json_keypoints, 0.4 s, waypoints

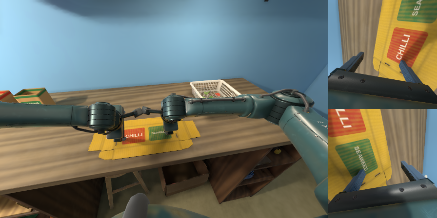R 502 -96 49, 62 -3 -78, 78 -3 62, 101. L 502 92 50, 62 -4 -78, -78 3 -63, 101. Base. Head -10 38. Camera 114 -15 419, 78 -14 -61, -18 -98 0
{"right": {"points": [427.4, -92.4, 143.6, 454.3, -94.0, 11.9, 549.2, -97.1, 87.0]}, "left": {"points": [427.1, 96.3, 143.6, 454.8, 93.8, 12.1, 549.3, 90.1, 87.9]}, "base": [0.0, 0.0, 0.000], "head": [-0.176, 0.662]}

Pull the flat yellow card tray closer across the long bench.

{"right": {"points": [434.4, -92.5, 154.1, 453.8, -93.6, 20.9, 553.4, -96.9, 91.3]}, "left": {"points": [426.5, 95.4, 154.9, 446.9, 79.6, 22.8, 544.6, 105.4, 91.1]}, "base": [-0.1, 0.2, 0.000]}
